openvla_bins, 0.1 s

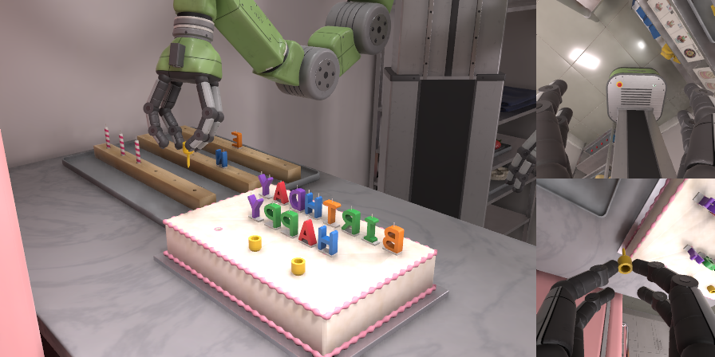R -127 -57 832, -10 99 4, 94 11 -31, 12, tips 18 -14 146, 18 14 147, -18 22 147, -18 -22 147. L 509 6 977, 2 93 36, -100 0 5, 126, tips 18 74 147, 18 -74 147, -18 -74 147, -18 74 147. Base. Camera 414, -1 -93 -36

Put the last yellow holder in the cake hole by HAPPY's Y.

134 133 115 128 141 133 0 128 128 128 128 128 128 128 128 128 128 128 128 128 128 128 128 128 128 255 128 128 128 128 128 128 128 128 128 128 128 128 128 128 128
